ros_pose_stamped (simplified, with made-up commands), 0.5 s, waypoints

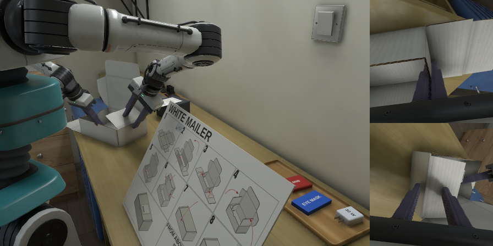R 468 5 87, 4 62 -78, 5 78 62, 48. L 493 226 19, 48 -3 -87, 7 100 0, 2. Base. Camera -289 -738 494, 77 51 -38, 54 -84 -3
right_pose: {position: {x: 0.4678, y: 0.0050, z: 0.0875}, orientation: {x: 0.029, y: 0.944, z: 0.330, w: 0.009}}
right_gripper: {position: 0.0481}
left_pose: {position: {x: 0.4931, y: 0.2265, z: 0.0193}, orientation: {x: 0.033, y: 0.968, z: -0.008, w: 0.250}}
left_gripper: {position: 0.0023}
base: {forward: 0.0000, left: 0.0000, turn_left: 0.000}

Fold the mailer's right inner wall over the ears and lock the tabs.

right_pose: {position: {x: 0.4696, y: 0.0169, z: 0.0518}, orientation: {x: 0.031, y: 0.999, z: 0.032, w: 0.000}}
right_gripper: {position: 0.0482}
left_pose: {position: {x: 0.4915, y: 0.2249, z: 0.0142}, orientation: {x: 0.034, y: 0.970, z: -0.009, w: 0.241}}
left_gripper: {position: 0.0000}
